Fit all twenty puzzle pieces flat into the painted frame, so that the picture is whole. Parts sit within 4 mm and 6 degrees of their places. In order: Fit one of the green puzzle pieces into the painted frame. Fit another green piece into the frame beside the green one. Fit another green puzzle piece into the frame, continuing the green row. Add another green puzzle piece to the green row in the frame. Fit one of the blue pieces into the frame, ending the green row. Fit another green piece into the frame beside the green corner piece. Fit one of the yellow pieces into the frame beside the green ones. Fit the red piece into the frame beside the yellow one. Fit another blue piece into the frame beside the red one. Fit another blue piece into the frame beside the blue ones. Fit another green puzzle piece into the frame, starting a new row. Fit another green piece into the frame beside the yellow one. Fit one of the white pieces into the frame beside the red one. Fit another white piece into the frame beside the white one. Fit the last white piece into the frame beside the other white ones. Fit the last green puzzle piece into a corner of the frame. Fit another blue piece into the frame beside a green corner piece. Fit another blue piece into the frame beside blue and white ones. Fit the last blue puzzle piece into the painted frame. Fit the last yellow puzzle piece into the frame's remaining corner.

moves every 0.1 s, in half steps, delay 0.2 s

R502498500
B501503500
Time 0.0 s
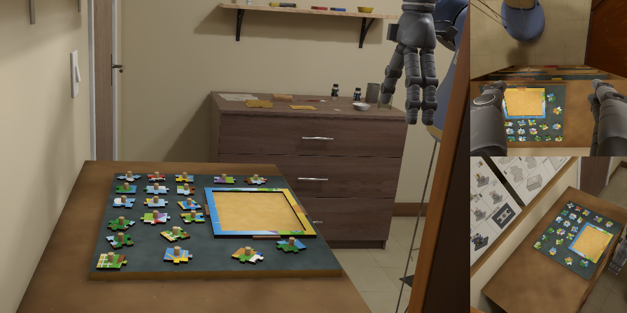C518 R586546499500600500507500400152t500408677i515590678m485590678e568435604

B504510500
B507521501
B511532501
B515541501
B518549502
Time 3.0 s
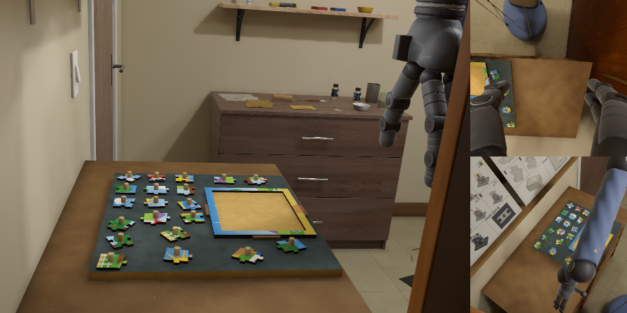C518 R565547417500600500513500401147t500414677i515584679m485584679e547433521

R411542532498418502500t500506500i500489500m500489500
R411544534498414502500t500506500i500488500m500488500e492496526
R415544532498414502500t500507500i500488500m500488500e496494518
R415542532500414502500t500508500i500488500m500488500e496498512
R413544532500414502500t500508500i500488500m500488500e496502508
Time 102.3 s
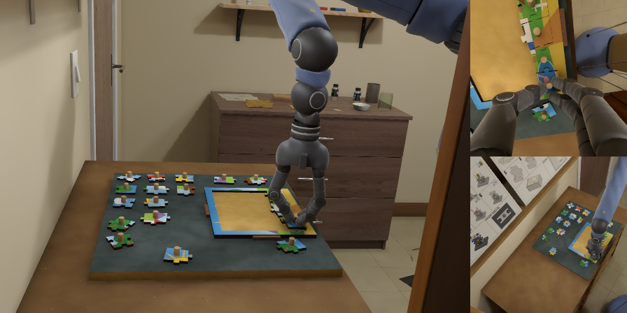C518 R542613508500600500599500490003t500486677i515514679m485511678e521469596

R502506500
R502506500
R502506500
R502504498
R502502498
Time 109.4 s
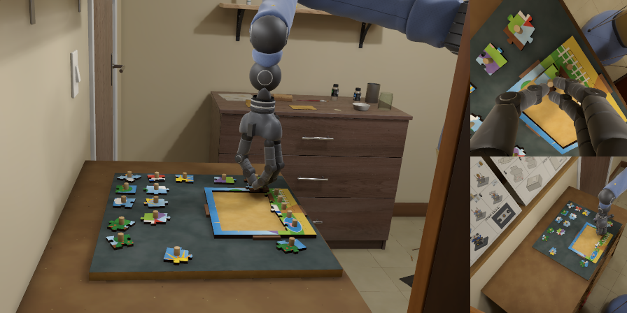C518 R522611553500600501581501442001t500490677i515517679m485511678e540486651

R502502498
R502498498500500500500
hold
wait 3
R500498498500504500500
R500498498500506500500
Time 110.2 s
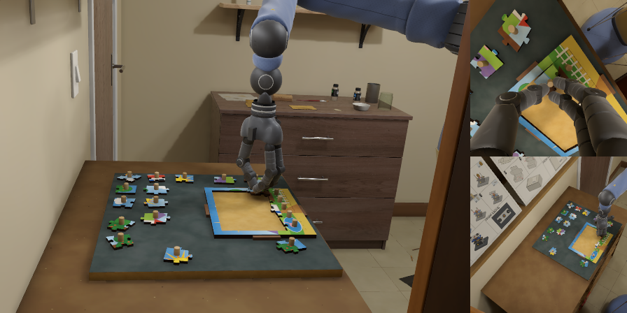C518 R523613553500600500581500441001t500490677i515517679m485511678e540488651

R500498500500506500500
R500500500
hold
R500500498
R500502498
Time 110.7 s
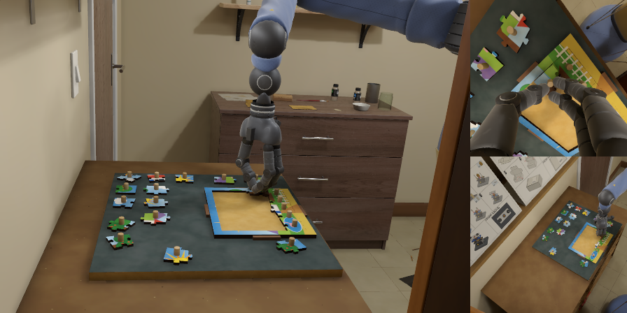C518 R522613553500600500578500438001t500490677i515517679m485511678e540488651

R502506498
R504506498
R502506498
R502504498
hold
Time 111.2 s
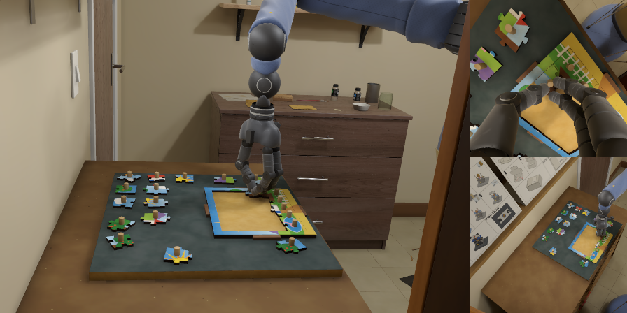C518 R522615553500600500578500438001t500490677i515517679m485511678e539489651

R504500500
hold
hold
R502498498
Rt500501500e502496502
R502500498i500499500
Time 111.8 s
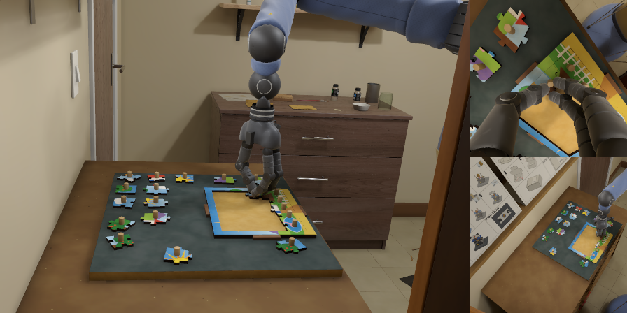C518 R522615553500600500578500438001t500490677i515517679m485511678e539490651

Rt500499500i500501500m500501500
Rt500497500i500502500m500503500
Rt500496500i500504500m500504500
R502498498t500495500i500505500m500505500
R502494498t500486500i500511500m500509500
R502488498t500485500i500511500
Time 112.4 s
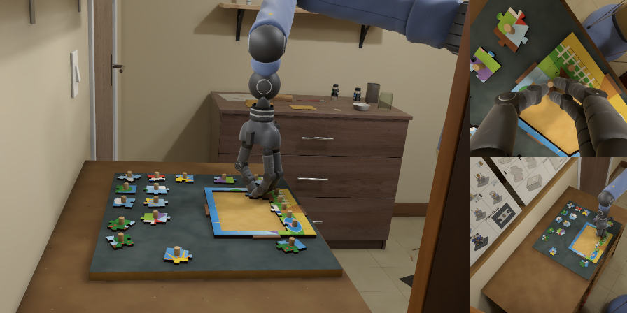C518 R522615553500600500578500438004t500489677i515518678m485513678e539489650

R502484498t500491500i500505500m500505500
R502476498t500499500i500497500
R502472500500498500500i500493500
R504470506500486500500
R506474516502470500500t500501500
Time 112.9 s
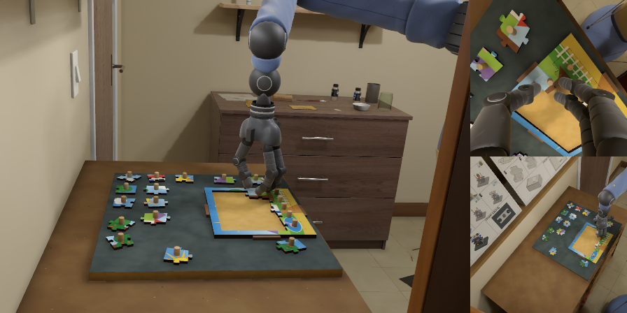C518 R522613553500600500578500438027t500475677i515527678m485521678e540488651

R507482530502448500500e525488532
R507490542500428500500e535492543
R509496548500418500500e539498547
R509498550500416500500e541500549
R509498552500416500500e543500547
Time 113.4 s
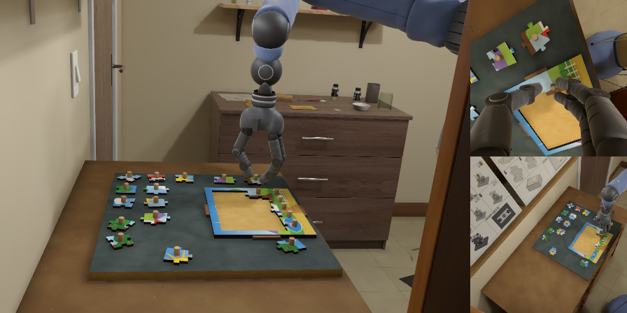C518 R523608560500600500595500470022t500477677i515522678m485521678e545484657

R509496552502414500500
R509498552502414500500
R509500552500418500500
R509504546500430500500e541508539
R507506532500450500500e526504524
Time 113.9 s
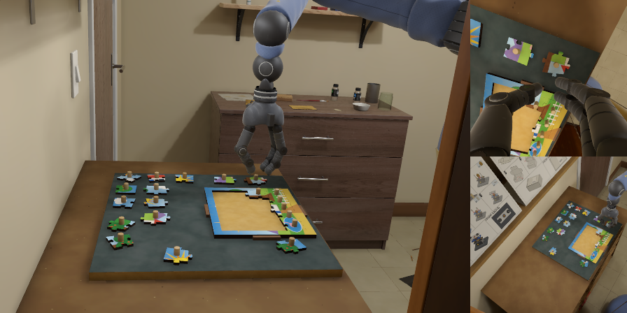C518 R525608574500600500589500546022t500477677i515521678m485521678e556484668

R502508516502470500500
R502508506
R502506500
hold
hold
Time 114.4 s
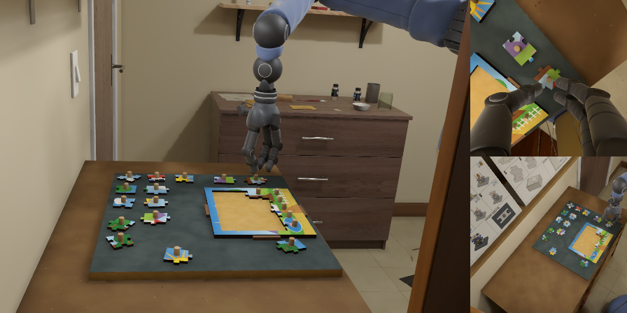C518 R526610582500600500563500577022t500477677i515521678m485521678e561485674

hold
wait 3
R502498496
hold
hold
Rt500501500i500499500m500499500
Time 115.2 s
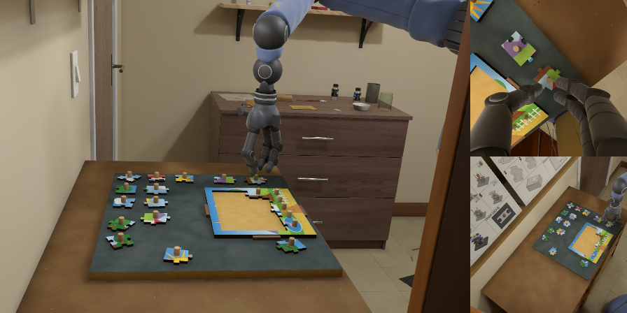C518 R526611582500600500564499577022t500477677i515521678m485521678e561485674

R502504498t500505500i500495500m500495500
R502510498i500495500
R502518498t500505500i500495500m500495500
R502520500t500505500i500495500m500495500
R502518500t500505500i500495500m500495500
R502510498t500505500i500494500m500495500
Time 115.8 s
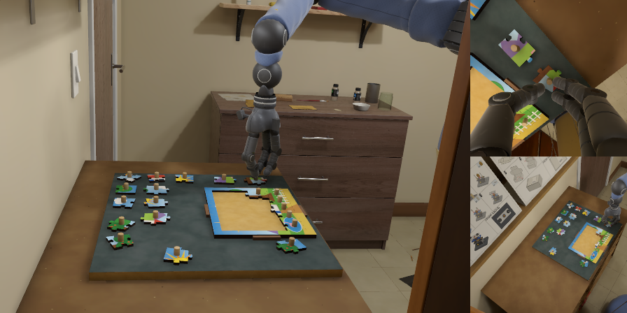C518 R526613581500600501564499577013t500482676i515517678m485517678e560487673

Rt500502500i500494500m500495500
Rt500499500i500500499m500495500
R502498498t500502499i500497498m500499499
hold
hold
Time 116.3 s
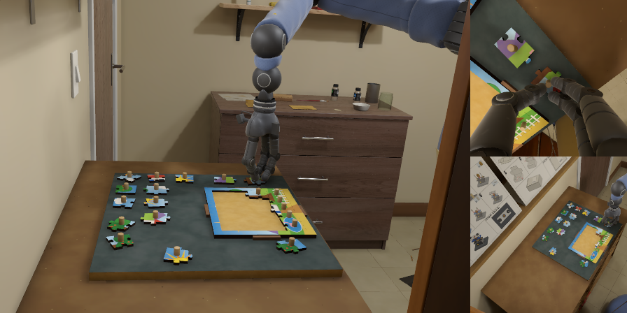C518 R526616582500600501564499577004t500485677i515513679m485509678e560488673

R502496498
R502490498
R502482498
R502472494500502500500
R502464488500508500500
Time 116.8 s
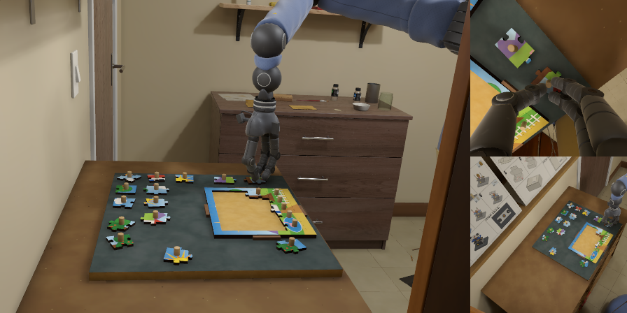C518 R525615582500600500564499577003t500486677i515513678m485510677e560488673

R502462474500528500500e494480490
R501466458500548500500e480480476
R501476440500564500500e463488461
R499488430500576500500e455496455
R499496428500582500500e453502453
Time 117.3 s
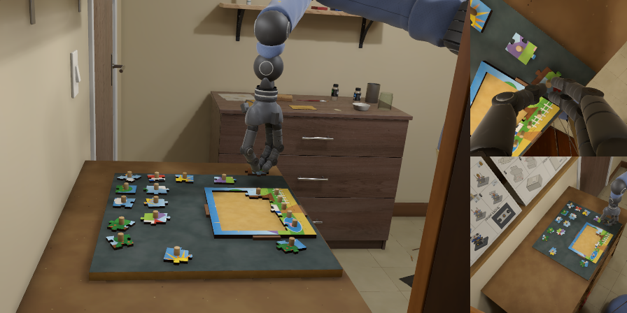C518 R525607575500600500581500559003t500486677i515513678m485510677e558484671

R499496432500582500500e455504451
R499496432498582500500e459504451
R501498430498584500500e459506449
R501500430500586500500e457510447
R499502432500584500500e459514447
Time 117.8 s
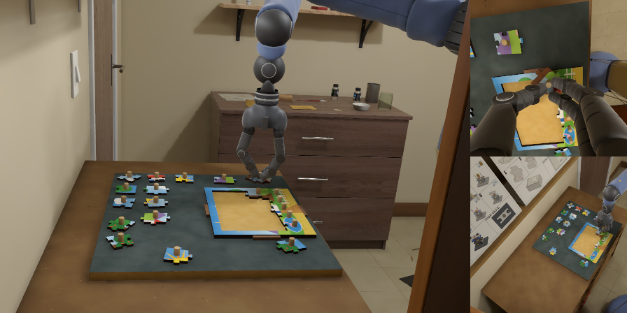C518 R524607557500600500599500488003t500486677i515513678m485510677e545482656

R501508440498574500500e467518455
R501514454498556500500e475522466
R501518472498536500500e486518480
R502520488498518500500e494518492
R502514496e500516504
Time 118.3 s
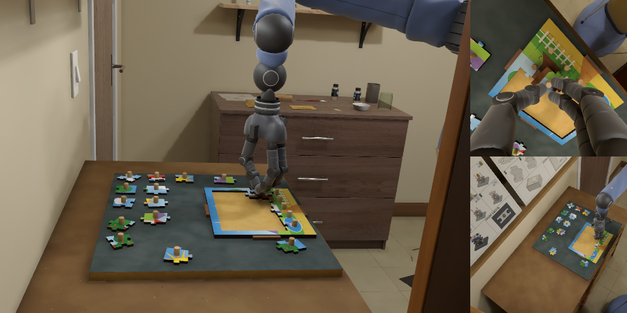C518 R524609543500600500574500433003t500486677i515513678m485510677e535485642

R504508498500500502500e500514504
hold
hold
hold
hold
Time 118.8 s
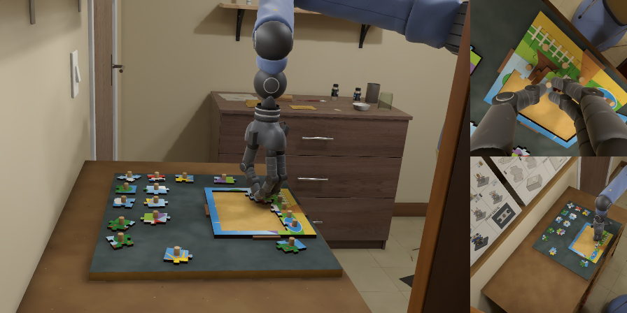C518 R524612541499600500569500427003t500486677i515513678m485510677e533487640

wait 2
R502498498500502500500
R502498500
R500500500500502500500
R502500500500502500500
R502500498
R502500498
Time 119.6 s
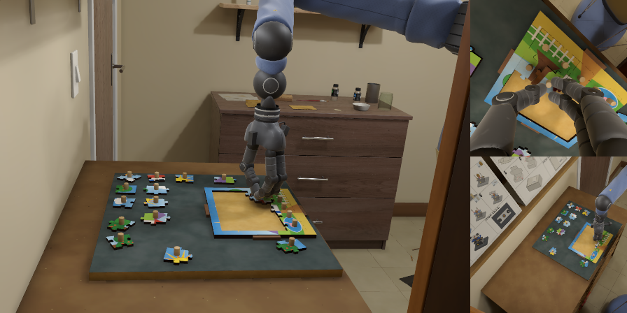C518 R524613542500600500568500427003t500486677i515513678m485510677e533488641

R502504498
R502506498
R502506498
R502506498
R502504498
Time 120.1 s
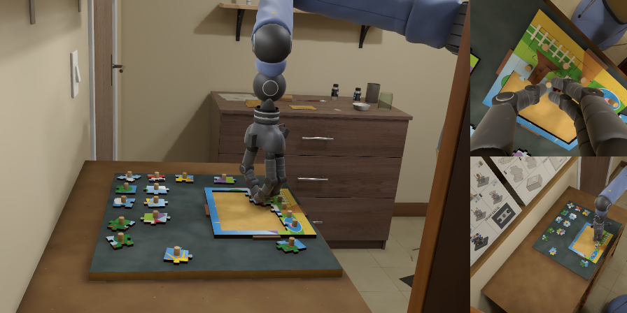C518 R524614542500600500568500426003t500486677i515513678m485510677e533489641

R502502498
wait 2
R502500498t500501500i500499500
Rt500499500i500499500
Rt500498500i500502500m500502500
Rt500497500i500503500m500503500
R502498498t500496500i500505500m500505500
R502494498t500491500i500509500m500509500
R502490498t500491500i500509500
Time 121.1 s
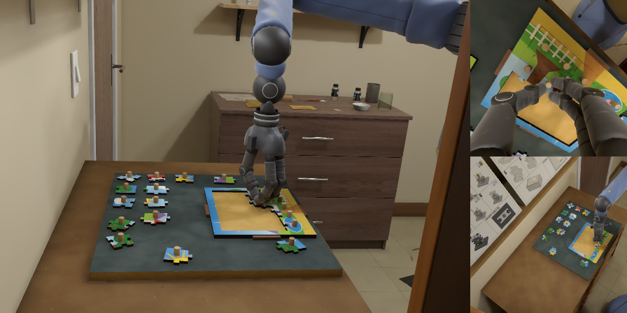C518 R524615542500600500568500426004t500485676i515514678m485511677e533490641

R504484498t500495500i500504500m500506501
R502478500t500499500
R498474500502502500500
R484474508502510500500m500501500
R464476517500520500500
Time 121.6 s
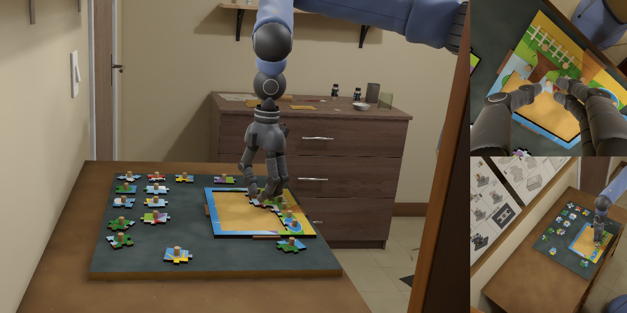C518 R524613542500600499568500426023t500476676i515522678m485521678e533488641

R435482533500534500500e519494530
R407490546500548500500e516500526
R391494554500556500500e514494520
R385498558500560500500e510480508
R385496558500560502500e506482502
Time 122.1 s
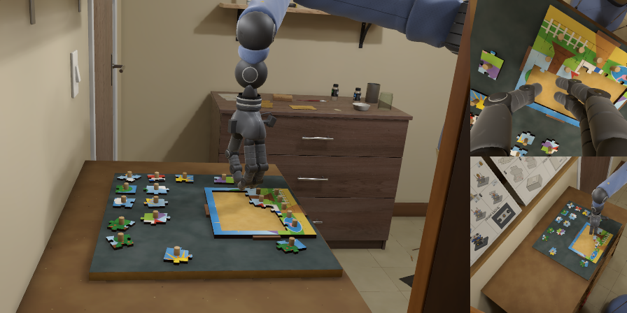C518 R510608548500600500548500412022t500477676i515522678m485521678e537486645

R385494560502560502500
R385496560502560502500
R385498560502560502500
R391500558502558502500e486520484
R403502550500554502500e484518480
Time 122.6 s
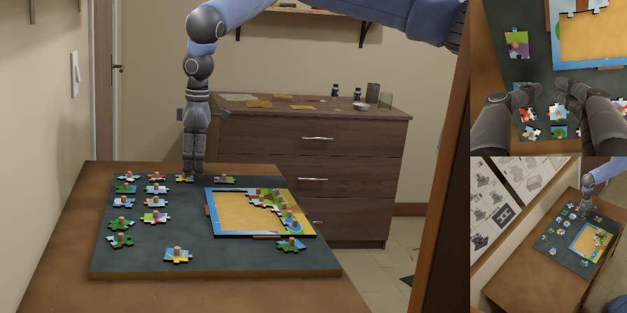C518 R479608564501600500494500400022t500477676i515522678m485521678e537484646

R427504537502540504500
R452506523502526504500
R476506510502514504500
R492506502
R502504498
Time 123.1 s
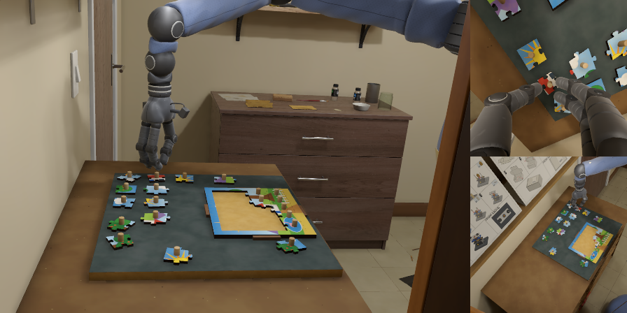C518 R456610577501600500454501411022t500477676i515522678m485521678e534488642

R504500498500500500500
R502498498
hold
hold
hold
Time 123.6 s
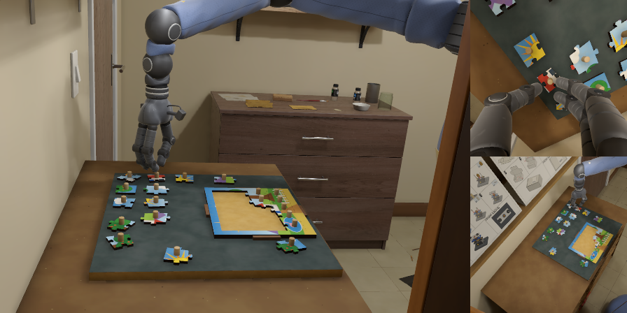C518 R455611577500600500452501412022t500477676i515522678m485521678e534489642

R502502498t500504500i500495500m500495500
R500510496
R498518496t500504500i500495500m500495500
R498520498t500504500i500495500m500495500
R502516498t500504500i500495500m500495500
R504508498t500504500i500495500m500495500
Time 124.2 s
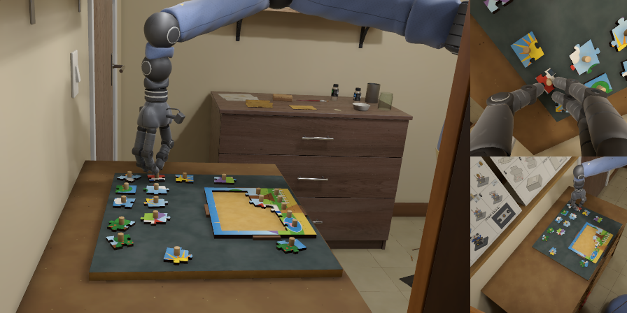C518 R454614577500600500452501412014t500480676i515517678m485517678e533491641

Rt500504500i500495500m500495500
R502498498t500499500i500499500m500495500
Rt500501500i500499499m500499500
Ri500498499
hold
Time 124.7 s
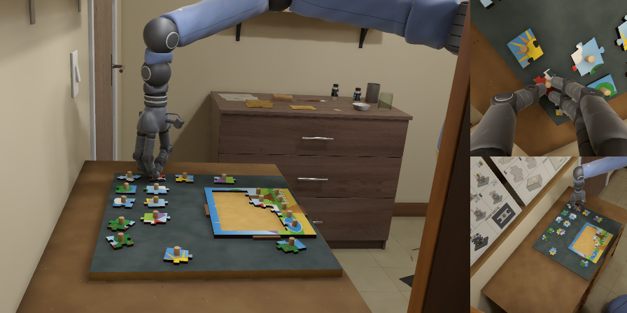C518 R454616577500600500452501412004t500484677i515513679m485509678e533493641

Ri500499500
R502490498
R504480498
R508468496500498500500
R514462490500494500500i500498499e506480504
R534460475500480500500e506472502
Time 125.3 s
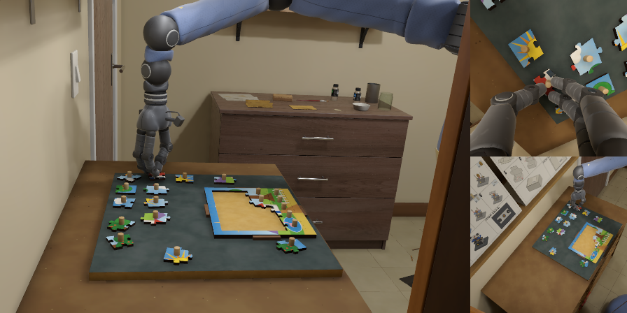C518 R454614577500600500452501412004t500485677i515513679m485510678e533492641

R559464459500466500500
R585476442500452500500
R603488430500442500500
R613496424500436500500e502486498
R615498422500434498500e498484490
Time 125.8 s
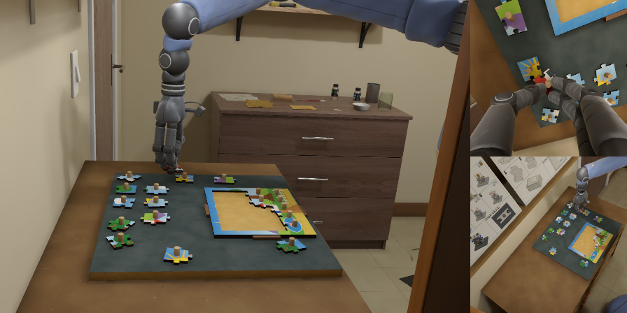C518 R468607567499600500479500402004t500484677i515513678m485510678e536485644

R615498420500434498500e492486480
R619500420500434498500e490490480
R619498422500434498500e485490472
R617500422500436498500e481492464
R611504424500438498500e477496456
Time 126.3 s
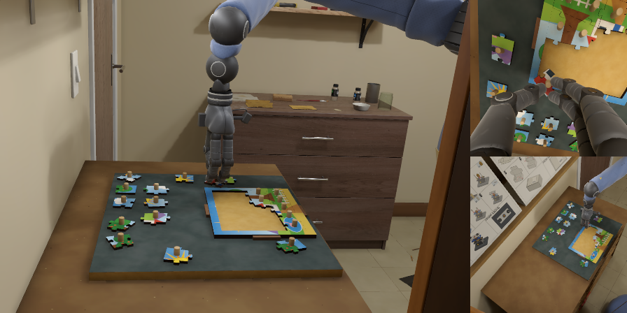C518 R499607547499600500538501408004t500484677i515513678m485510678e535480641

R603508432500442498500e475504452
R581514446500456498500e477508460
R553518463498472498500e486510474
R528520481498486498500e492516490
R512516494500494498500e496518502
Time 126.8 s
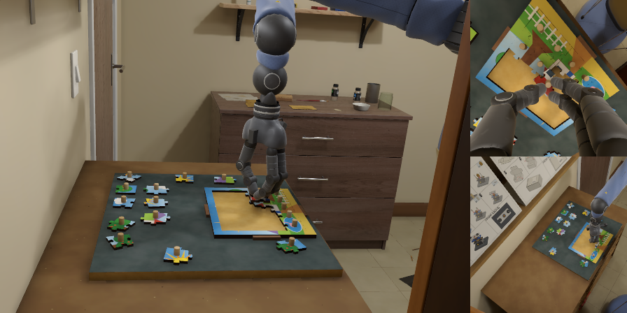C518 R524609531499600500577501437004t500484677i515513678m485510678e529478629

R504510498
R502506498500500500500
hold
hold
hold
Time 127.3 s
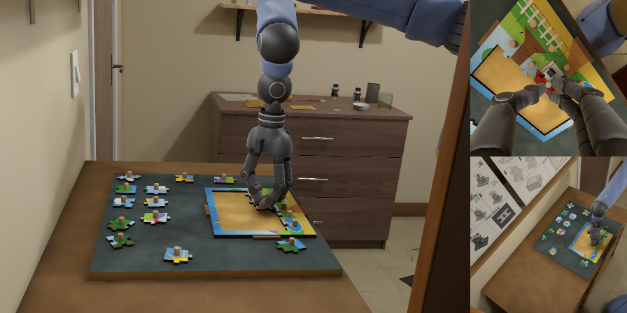C518 R526613529500600500580500440004t500484677i515513678m485510678e527481626

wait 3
R504498498
hold
R502500498
R502504498
R502506498
R502506498
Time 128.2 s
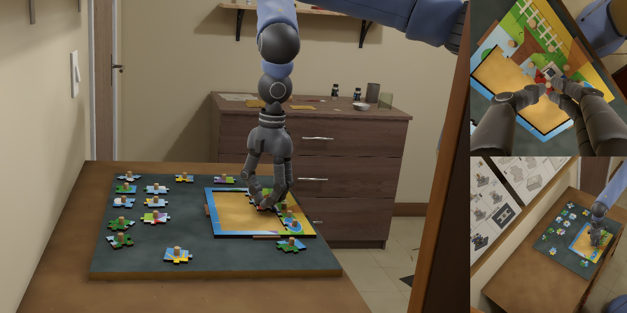C518 R526613529500600500580500440004t500484677i515513678m485510678e527481626

R502506498
R502504498500498500500
R502502498
hold
hold
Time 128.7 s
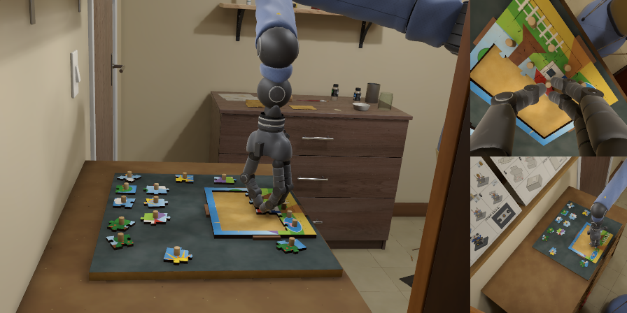C518 R526615529500600500581500441004t500484677i515513678m485510678e527483626

R504500498i500499500
Rt500501500
Rt500499500i500501500m500501500
Rt500497500i500502500m500503500
R502498498t500496500i500504500m500504500
R502494498t500495500i500505500m500505500
R502490498t500491500i500508500m500509500
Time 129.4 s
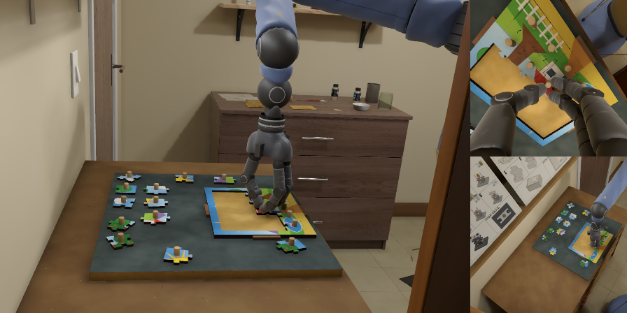C518 R526615529500600500581500441006t500484677i515513678m485511678e527483626

R502484498t500495500i500506500
R502478498t500498500
R500472498500496500500i500501500
R490472494500484500500
R478476490500466502500e504468490
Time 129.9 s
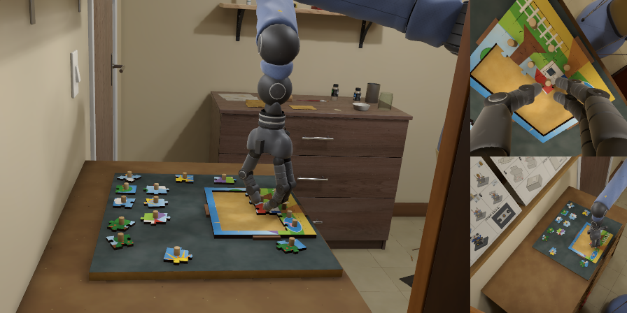C518 R526613529500600500581500441022t500476677i515521678m485521678e527481626

R462484483500442500500e500458474
R450490477502424500500e493468468
R444494477502414500500e491484470
R444496479500412502500e494488474
R444496481498412502500e496484474
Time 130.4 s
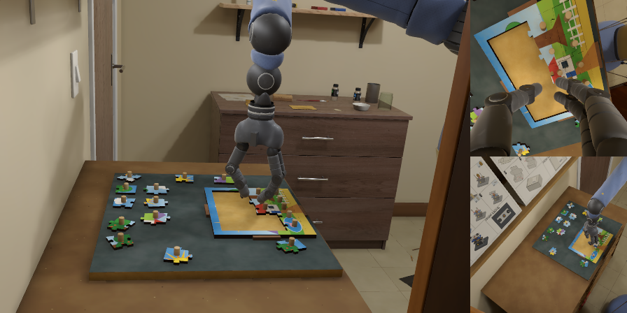C518 R518608526500600500597500477022t500477677i515522678m485521678e527473621

R444496481500412502500
R444498481500412502500
R442498481500412502500
R442496483500412502500e493484462
R442496483500412502500e495476460
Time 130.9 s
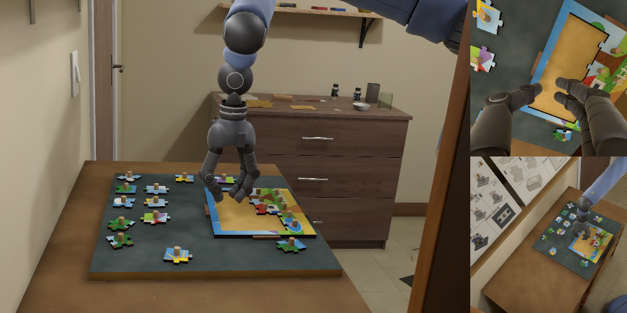C518 R502608521500600500583500555022t500477677i515522678m485521678e525469613

R440496485500412502500e495480458
R440496485500412502500e495482456
R438496485500410502500
R436496485500408502500
R434500485500406502500
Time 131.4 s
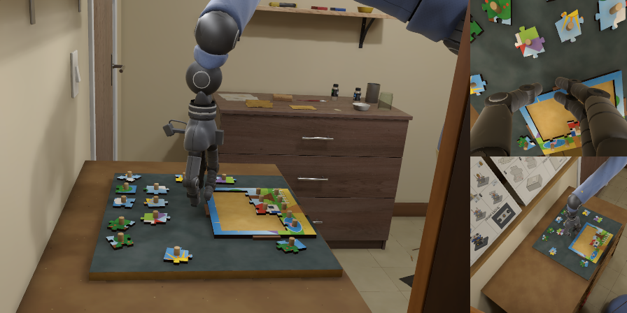C518 R486608517500600500517500598022t500477677i515522678m485521678e524463601

R434502485500410502500
R448504489500430502500e491506460
R468506491500454502500e488526486
R486508494500476502500e488534504
R496508498e490534510
